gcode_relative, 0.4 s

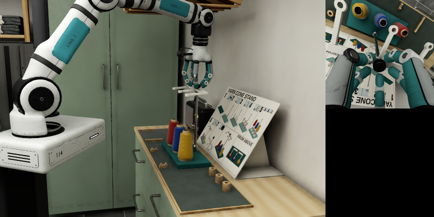R 423 497 307, -6 9 -99, -2 100 9, 35, tips 0 -26 147, 25 -8 146, 15 20 146, -15 21 146, -25 -8 147. Base. Camera 691 -740 463, -31 93 -20, 95 32 1

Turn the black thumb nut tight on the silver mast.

G91 G1 X-0.5 Y0.1 Z-0.2 A1.1 B-4.5 C45.5 S35.1
